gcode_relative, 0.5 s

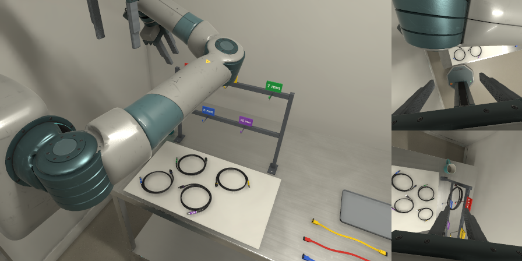R 685 4 501, 46 -6 -89, 89 8 45, 40. L 443 12 639, 0 0 -100, 0 -100 0, 128. Camera -92 -582 917, 67 41 -62, 53 -85 0

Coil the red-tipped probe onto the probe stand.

M2
